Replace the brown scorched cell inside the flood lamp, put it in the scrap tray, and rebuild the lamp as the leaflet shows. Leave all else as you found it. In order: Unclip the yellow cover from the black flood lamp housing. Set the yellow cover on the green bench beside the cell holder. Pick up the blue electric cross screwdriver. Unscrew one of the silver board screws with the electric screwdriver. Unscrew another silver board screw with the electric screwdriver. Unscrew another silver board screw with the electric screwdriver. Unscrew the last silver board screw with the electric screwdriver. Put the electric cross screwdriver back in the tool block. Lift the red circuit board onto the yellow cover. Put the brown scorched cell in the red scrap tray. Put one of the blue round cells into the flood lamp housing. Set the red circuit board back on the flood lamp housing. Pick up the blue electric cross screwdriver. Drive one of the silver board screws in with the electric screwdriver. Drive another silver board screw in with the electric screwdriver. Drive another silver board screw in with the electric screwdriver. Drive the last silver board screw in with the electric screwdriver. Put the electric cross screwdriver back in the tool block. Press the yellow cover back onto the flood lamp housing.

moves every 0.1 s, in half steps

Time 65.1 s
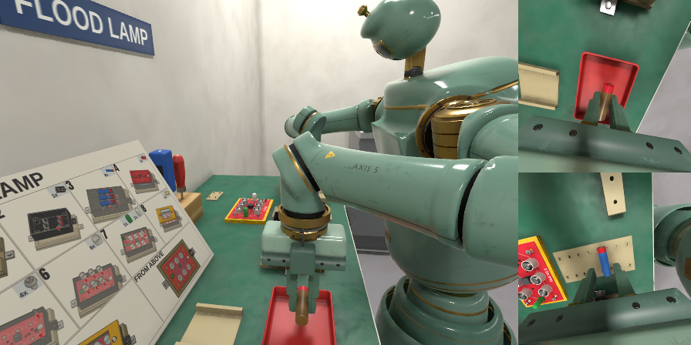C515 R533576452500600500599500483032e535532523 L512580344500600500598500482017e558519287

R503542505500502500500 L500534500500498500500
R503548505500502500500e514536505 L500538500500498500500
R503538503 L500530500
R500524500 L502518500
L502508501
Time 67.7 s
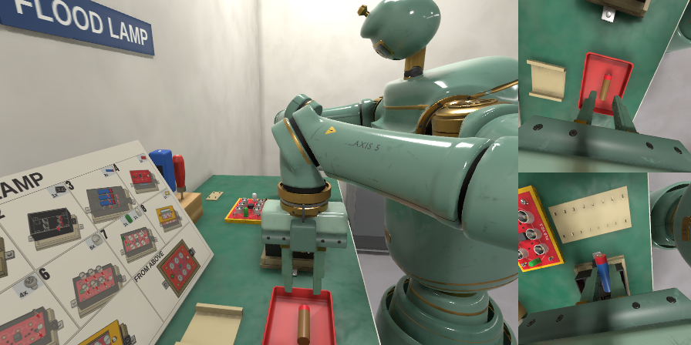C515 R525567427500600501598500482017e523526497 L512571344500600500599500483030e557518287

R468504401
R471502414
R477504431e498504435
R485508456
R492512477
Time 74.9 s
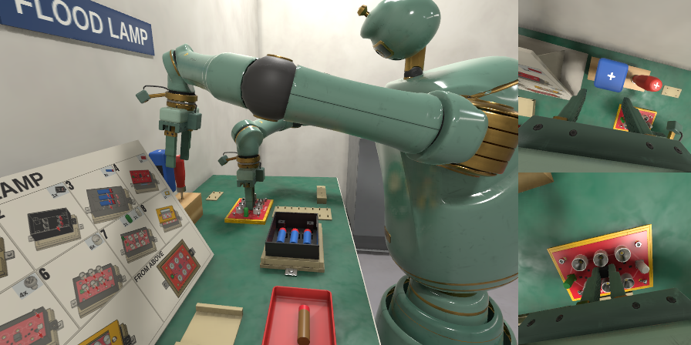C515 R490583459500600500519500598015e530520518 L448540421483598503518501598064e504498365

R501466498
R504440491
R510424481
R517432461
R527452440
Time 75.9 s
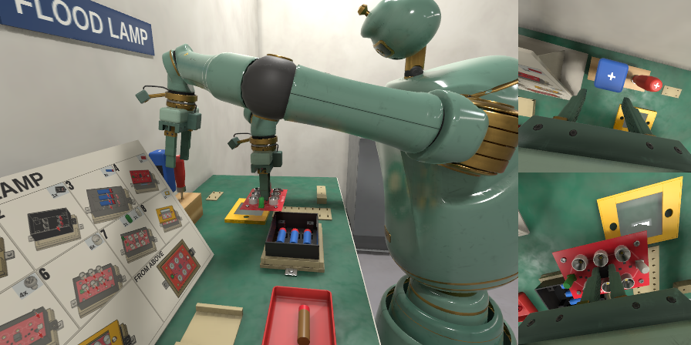C515 R501566433500600501519499598015e524511499 L448540421483598502518501598064e504498365

R542498403
R540498410498498500500
R534498422e495512435
R526498444
R517498467 L500500500
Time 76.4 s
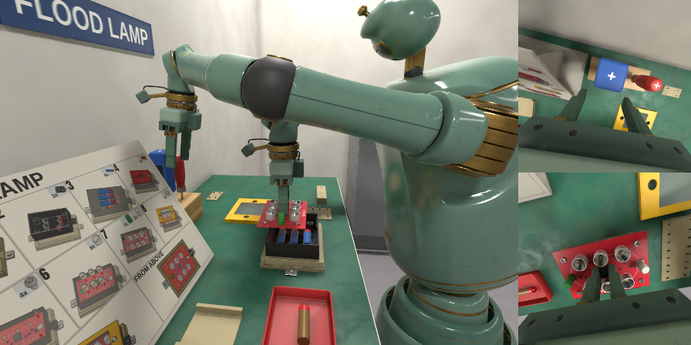C515 R512567409500600500518500598015e521513480 L448540421483599502518501598064e503498365

R508498484
hold
hold
hold
L502498500
hold
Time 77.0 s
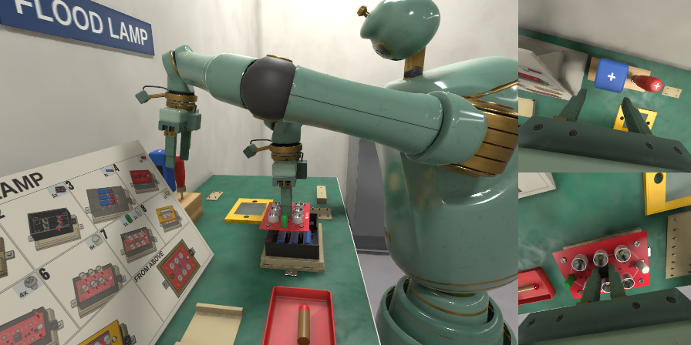C515 R513567407500600500518500598015e521513478 L448540421483598503518501598064e503498365

R506502501503500503500
R513508501506500507500
R516514500511500510500
R518516500511500512500
R514514499508500508500
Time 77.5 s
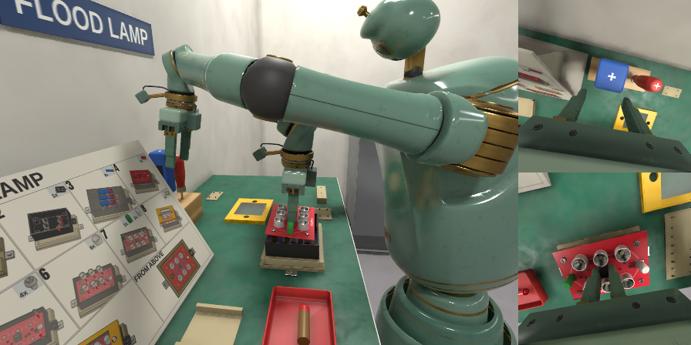C515 R516570407493599507518494598015e522512475 L448540421483598503518501598064e503498365

R510512498 L500500500
R505510497 L492512502
R505508495 L479524505502500500500
R503510497492500492500 L461536508
R502514500484500485500 L449542510
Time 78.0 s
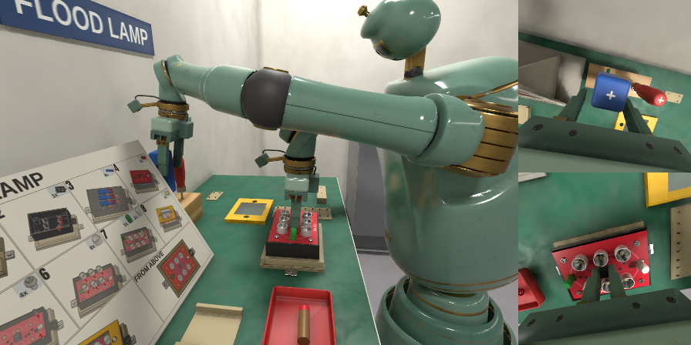C515 R517573406496600504518497598015e522514474 L442546422484599503518500598064e503502369

R500518502487500489500 L455536511
R500520502 L471522507
R499514502 L488508501
R497506505 L498502499500500502460
R500502502 L500498500500500502460
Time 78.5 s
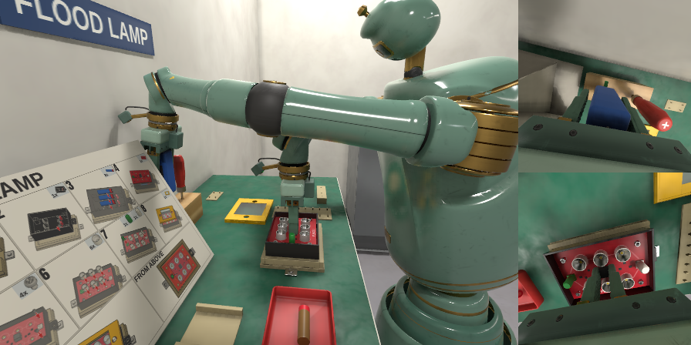C515 R517577407500600500518500598015e521519478 L437551423483599504518499598043e503506378

R503504497 L500498500500500502460
L500498500500500500490
L500498500500500500490
L500498500500500502490
hold
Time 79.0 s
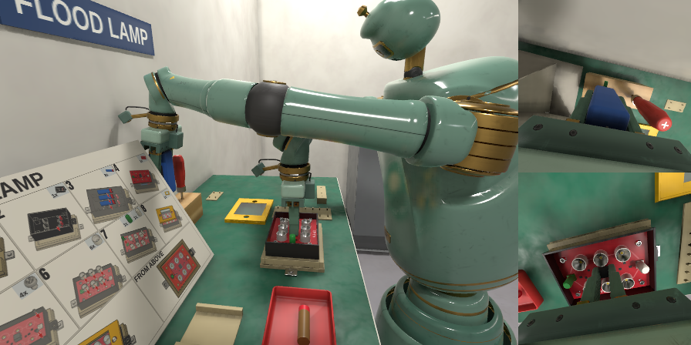C515 R517578406500600500518500598015e521520478 L437551423483599503518500598042e503506378

hold
hold
R500500500500500500515
hold
hold
R502500500
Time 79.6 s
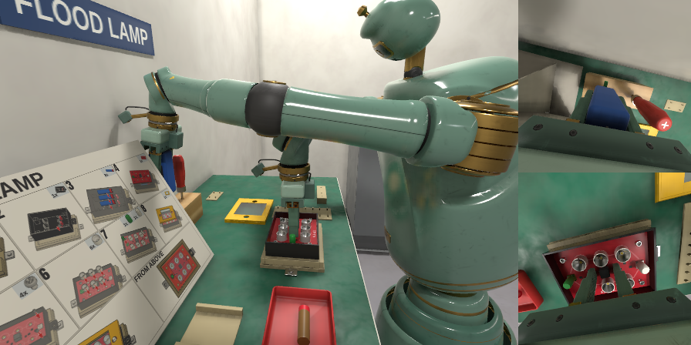C515 R517578406500600500518500598030e521520478 L437551423483599504518499598042e503506378

R502490500
R502474500
R499456502498500500500 L500488500
R496440507492502502500 L502474500
R493438512483502504500e501490547 L506448499501500506500
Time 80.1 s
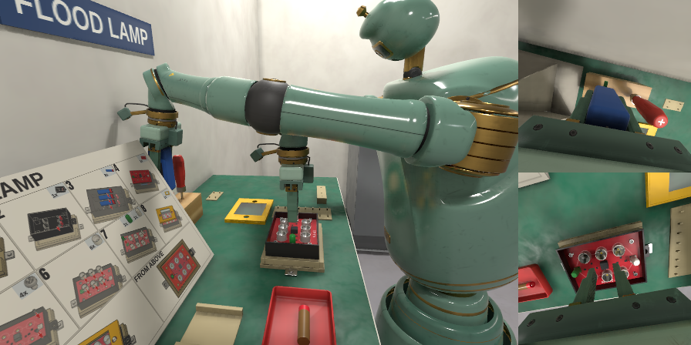C515 R516569407499600498518503598030e521515480 L437549423484599504518499598042e504505379

R489452521473500507500 L510424498500500508500
R484468527465500507470 L516414498500500508500
R482476529463500507500 L520422497502500508500
R482476529463500507500 L536442495
R482476527463500507500 L560466494
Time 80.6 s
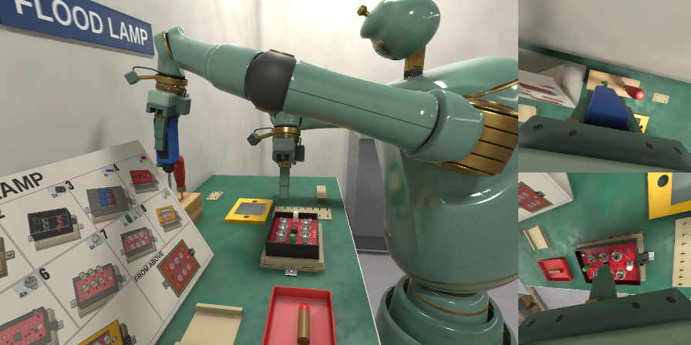C515 R512559414492593463517538591000e524522502 L443530423477597505518499598042e505496371

R482476529463500507500 L584486492500500498500
R482476529463500507500 L602496489499500494500e510474423
R483476531463500507500 L613500489
R485474530463500507500 L615500489499500494500
R485474530463500507500 L615500489498500492500
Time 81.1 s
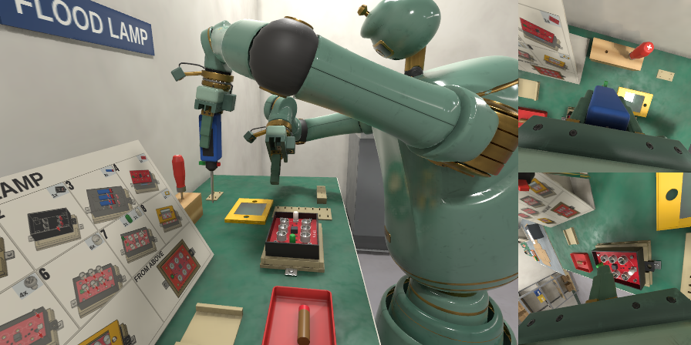C515 R507552422487573433513568572000e534536521 L470530420478598505518499598042e507489352

R483474531463500507500e550558543 L615500489498500492500
R483474531463502507500 L614502493497500495500
R483474531463502507500 L612504495497500495500
R485474530465500507500 L608506503499500494500
R486476528468500506500 L599508511
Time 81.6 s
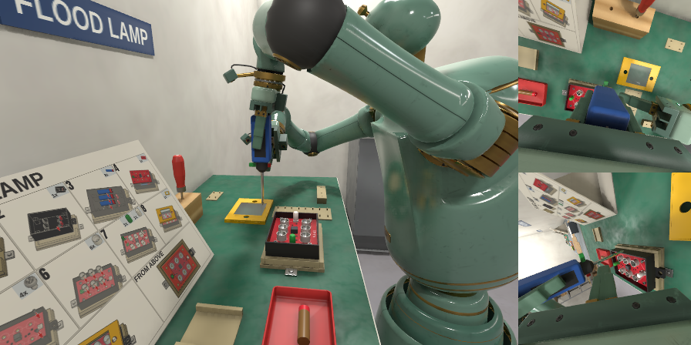C515 R502544431483546413508589546000e548550531 L499531420482598504518500598042e512481345

R489480521474500504500 L578508514
R492486516480500503500 L552506512
R496492509486500503500 L531504507
R499496504494500501500
hold
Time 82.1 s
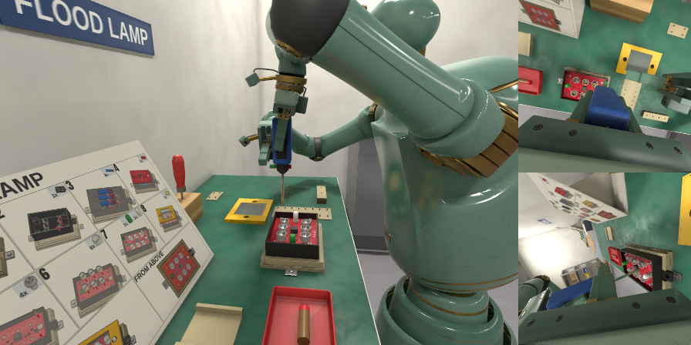C515 R501542434483534408506594534000e553555533 L509533422483598504518499598042e514478347

hold
hold
R501500487
R502502473
R504506456500498500500
R503508446
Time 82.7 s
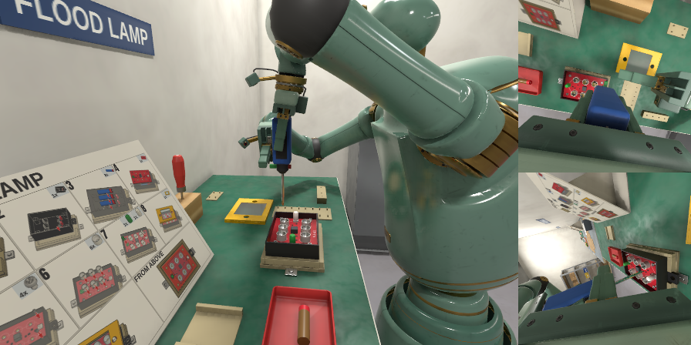C515 R501542430483534408506594534000e551556530 L509533422483598504518499598042e514478347

R503506452
R506504464
R511502479
R514500490
R514500497500498500500
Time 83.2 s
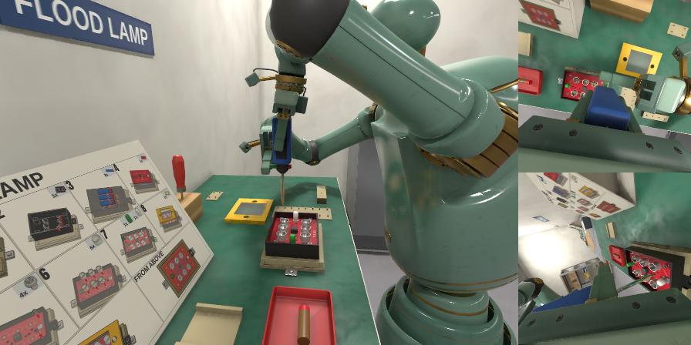C515 R502544420483534408506594534000e547558525 L509533422483599504518499598042e514478347

R514500497
R512500497
hold
hold
hold
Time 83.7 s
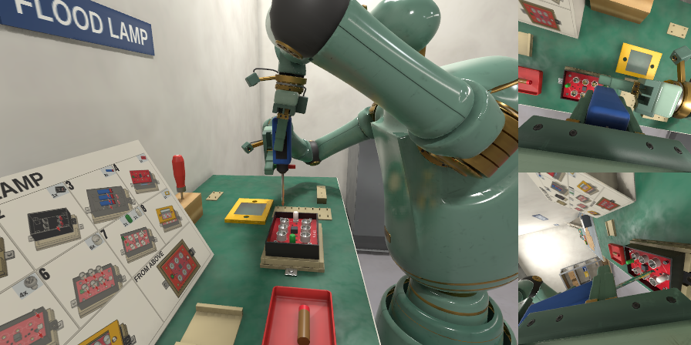C515 R504544420484534407506594534000e548558525 L509533422483598504518499598042e514478347

R497498503
R492496508
R494490524
R500486541
R508492550506500499500
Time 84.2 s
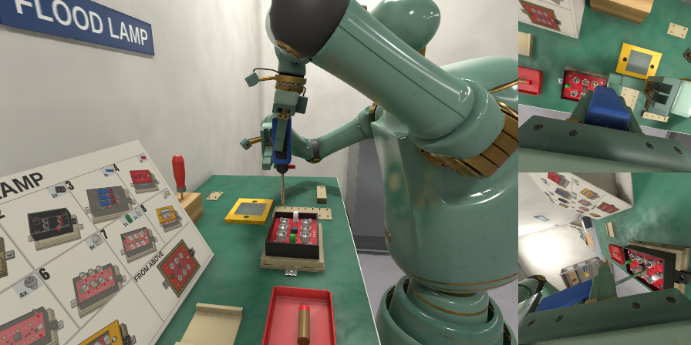C515 R503542426484535408506594534000e549556528 L509533422483598504518499598042e514478347

R514508548516500496500 L502500501
R518530539526500496500 L500512500498500499500e490514502
R520548530532500494500 L498524499
R520556524535498493500 L496528499
R522556523535498493500 L496524499
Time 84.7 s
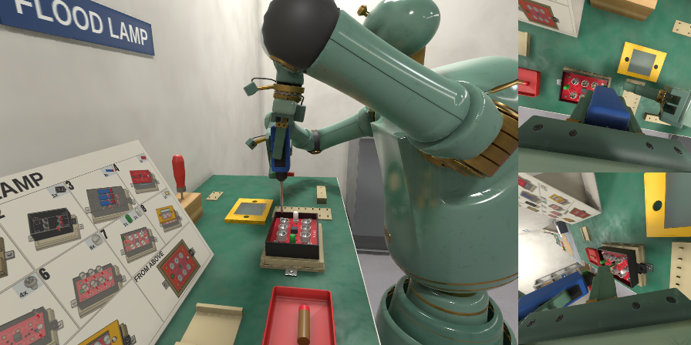C515 R507552435486556418510583555000e552549536 L508537422483599503518500598042e512481348

R522554521534498494500 L500512498
R519546520530500495500 L501502498
R514532513522500497500
R510520508514500499500
R505510505508500498500
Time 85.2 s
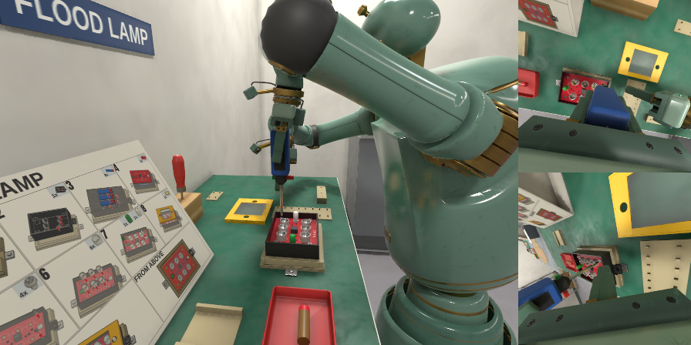C515 R511563440488574434512567573000e550544537 L508539422484599503518500598042e511482348

R502502501
hold
hold
L502498500
L502506500
L500514500500498502500
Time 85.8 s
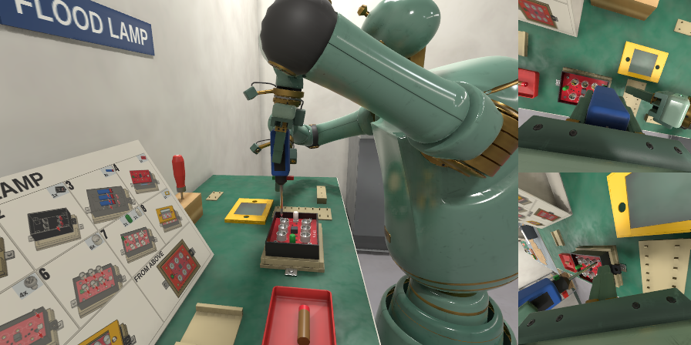C515 R511563440489574434513567573000e550544537 L508540422484599503518500598042e511483348

L500516500
L502518500
L500518500
hold
hold
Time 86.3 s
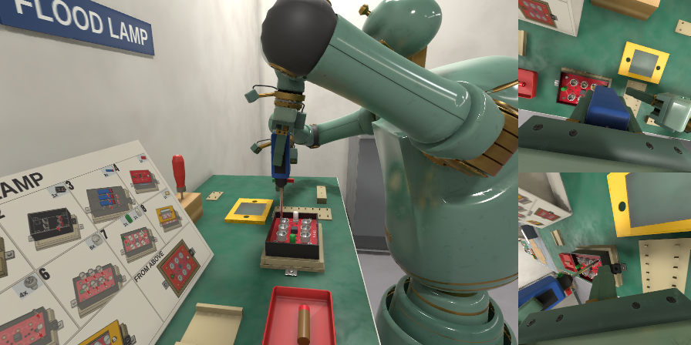C515 R511563440489574434513567573000e550544537 L508541422483598503517500599042e511483348

L500516498
hold
L500514500
hold
L500514500
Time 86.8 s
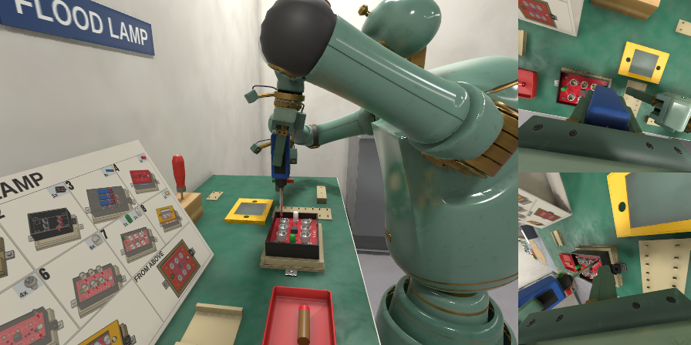C515 R511563440489574434513567573000e550544537 L508541422483598503517500599042e511483348

L500514498
L500516498
hold
hold
hold
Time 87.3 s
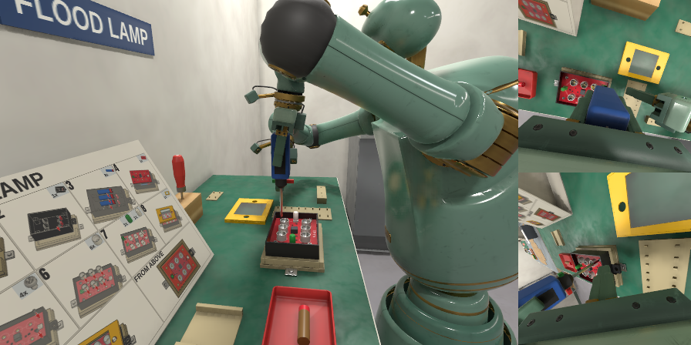C515 R511563440489574434513567573000e550544537 L508542422482598503517500599042e510484348

hold
hold
hold
L500516500
hold
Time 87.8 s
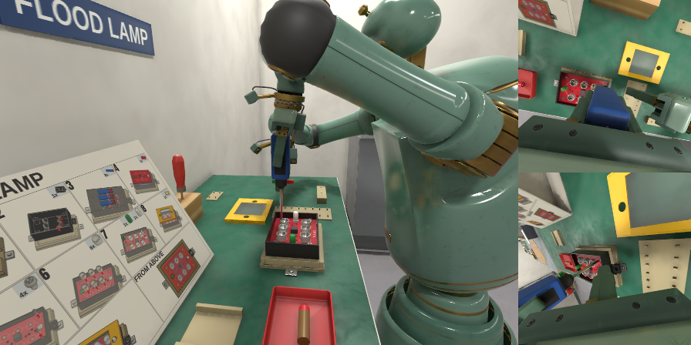C515 R511563440489574434513567573000e550544537 L508542422482598503517500599042e510484348

hold
hold
hold
hold
L500516498
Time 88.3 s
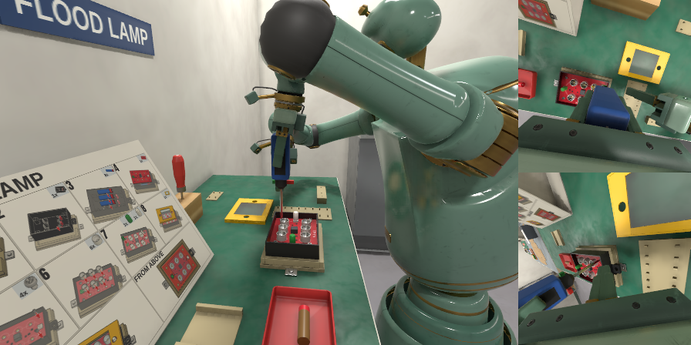C515 R511563440489574434513567573000e550544537 L508542422482598503517500599042e510484348

hold
hold
L500516500
hold
hold
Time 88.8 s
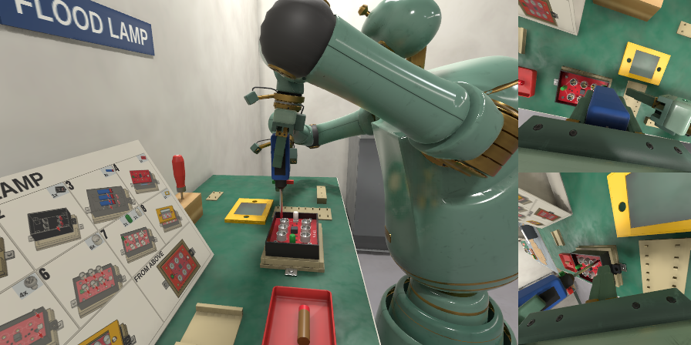C515 R511563440489574434513567573000e550544537 L508542422483598503515500599042e510484348

hold
hold
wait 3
L500508498500490500500
L500500498500480500500
L500486498500484500500
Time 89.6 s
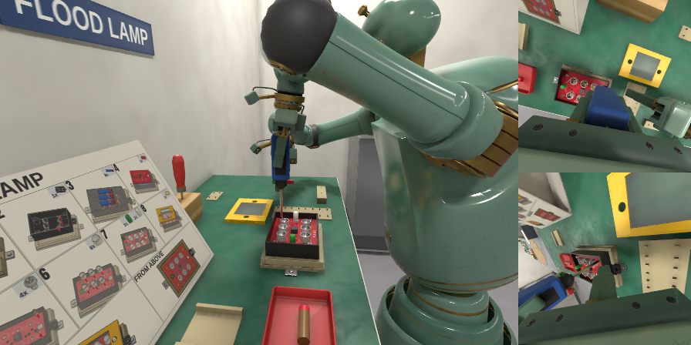C515 R511563440489574434513567573000e550544537 L508542422482598501508500600042e511482349

L502468500
L512456499
L526458496498504500500
L551472492498510500500
L573490486500514500500
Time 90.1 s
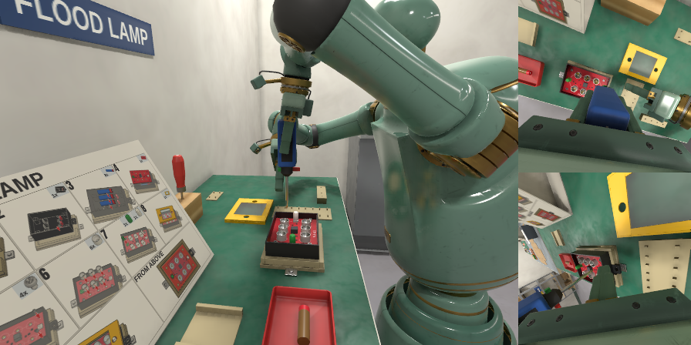C515 R511563440489574434513567573000e550544537 L513534421482598501509501600042e515475348

L571506487500512500500
L555518489500510498500e498504500
L532524494500506498500
L512524497500504498500
L504514499
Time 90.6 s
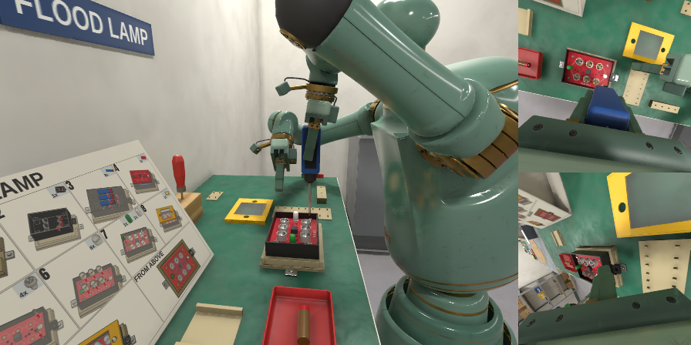C515 R511563440489574434513567573000e550544537 L525538419482598502516500599042e515475348

hold
hold
hold
L502504500
L502512501
L500518502
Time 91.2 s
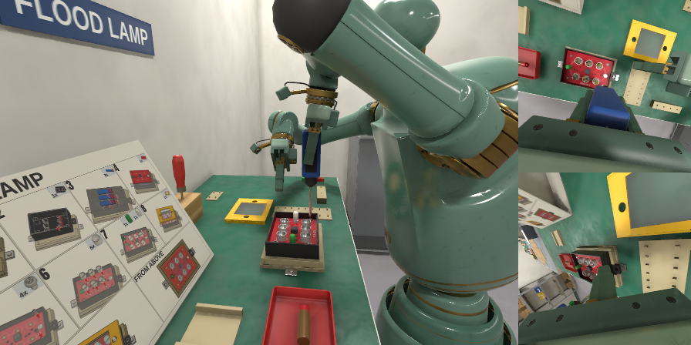C515 R511563440489574434513567573000e550544537 L525541419483598503517500599042e515476348

L502520501
L502522500500500502500
L500520498
L498516499
hold
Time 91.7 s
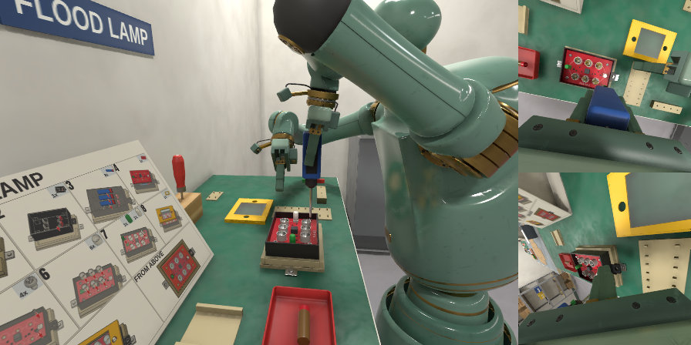C515 R511563440489574434513567573000e550544537 L526541419482598503517500599042e514476349

hold
hold
hold
hold
hold
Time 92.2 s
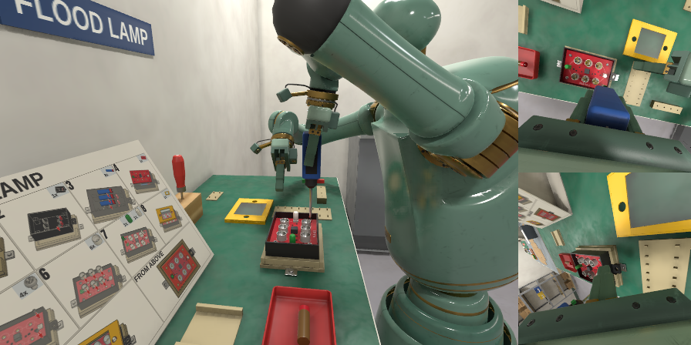C515 R511563440489574434513567573000e550544537 L525541419482598503517500599042e514477349

hold
hold
hold
hold
L500514500
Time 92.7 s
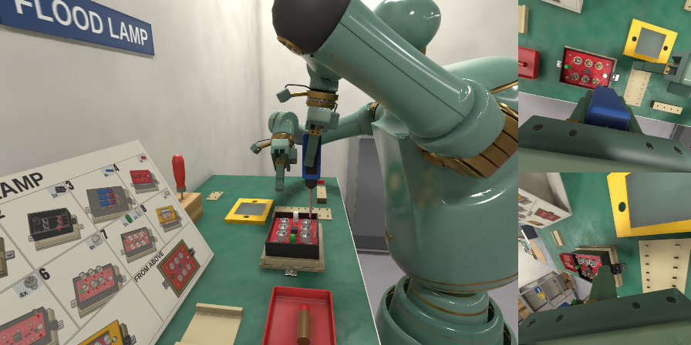C515 R511563440489574434513567573000e550544537 L525541419482598503517500599042e514477349

hold
L500516500
hold
hold
hold
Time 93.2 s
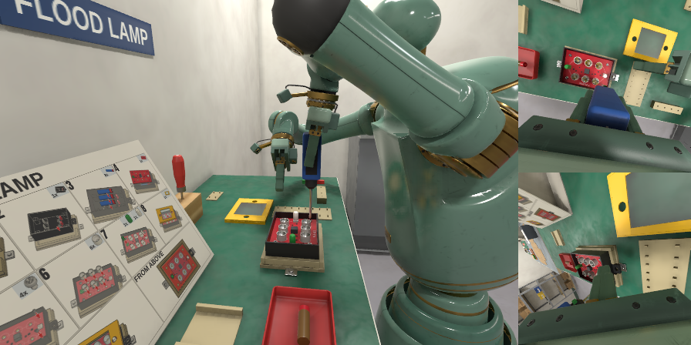C515 R511563440489574434513567573000e550544537 L525542419482598503517500599042e514477349

hold
hold
hold
L500514498
hold
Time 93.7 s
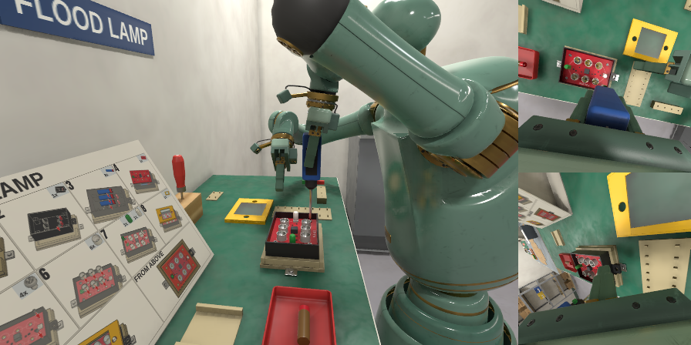C515 R511563440489574434513567573000e550544537 L525542419482598503517500599042e514477349

L500516500
L500498500
hold
hold
hold
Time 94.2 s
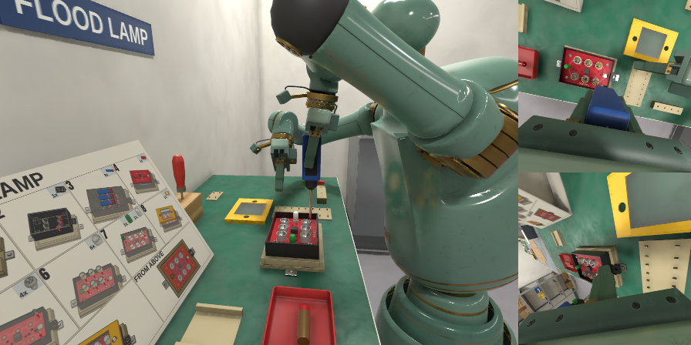C515 R511563440489574434513567573000e550544537 L525542419483598503516500599042e514477349

hold
L500500500
L500506500
L500512500
L500514500
hold
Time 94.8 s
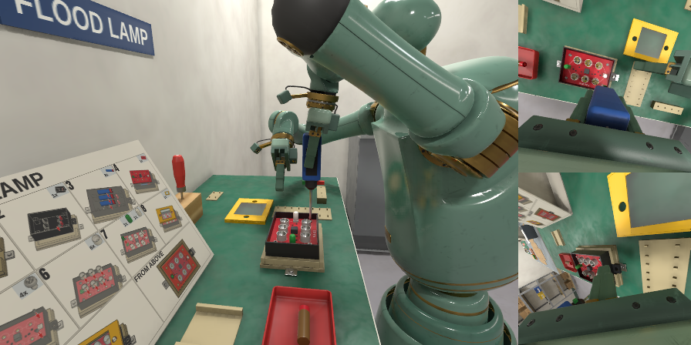C515 R511563440489574434513567573000e550544537 L526542419482598503517500599042e514477349

hold
L500516500
hold
hold
hold
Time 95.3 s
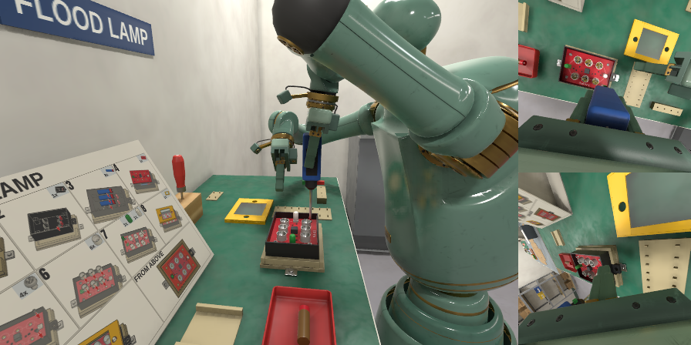C515 R511563440489574434513567573000e550544537 L525542419482598502515500599042e514476349

L500514500
hold
hold
L500508498500490500500
L500500498500480500500
L500488498500484500500
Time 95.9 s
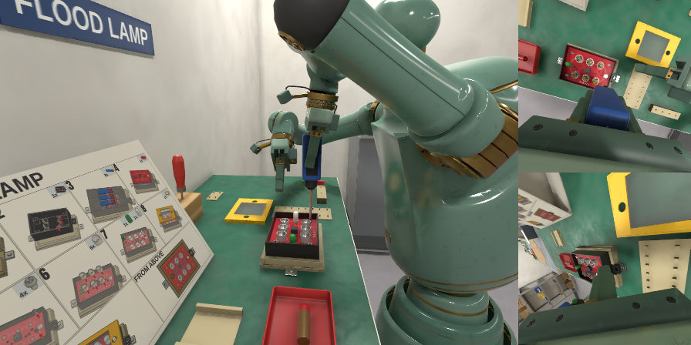C515 R511563440489574434513567573000e550544537 L525542419482598501510500600042e515475350

L501474496
L499464486
L495468470500502500500
L489482445500506498500
L483492422500510498500
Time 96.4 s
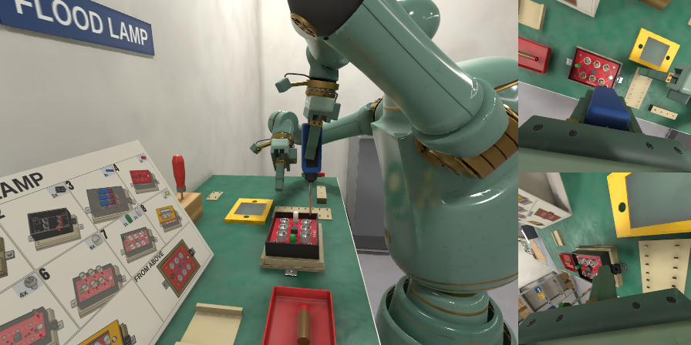C515 R511563440489574434513567573000e550544537 L524536412483598501507500600042e519473341

L480498410500510498500
L480500410500510498500e523550400
L484504426500510498500
L488508443498508499500
L494512468
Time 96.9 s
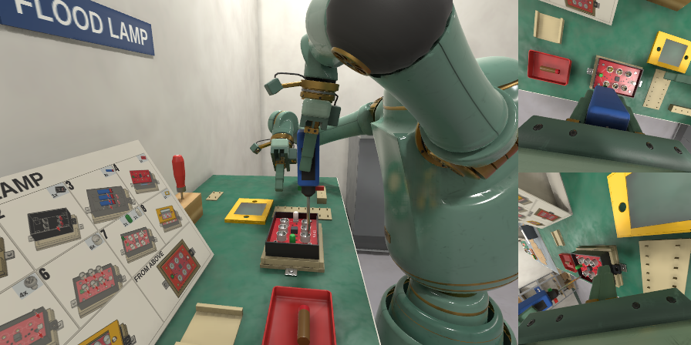C515 R511563440489574434513567573000e550544537 L519536392485599503516499599042e525485317

L499516486498502500500
L501512496500502500500
hold
hold
hold
